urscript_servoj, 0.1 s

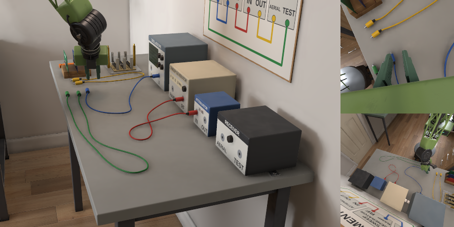R joints -6 45 102 51 40 -124, 873 203 857, 2 50 -86, 100 -4 0, 26. Torso joints 595. Base. Camera 885 -1241 1344, 17 90 -40, 98 -18 2
servoj([-0.1013, 0.7913, 1.7761, 0.8824, 0.7003, -2.1560])
rq_move(192)
set_torso([0.595])
set_base([0.000, 0.000, 0.0000])

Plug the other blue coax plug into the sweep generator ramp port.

servoj([-0.1000, 0.7969, 1.7919, 0.8619, 0.7227, -2.2277])
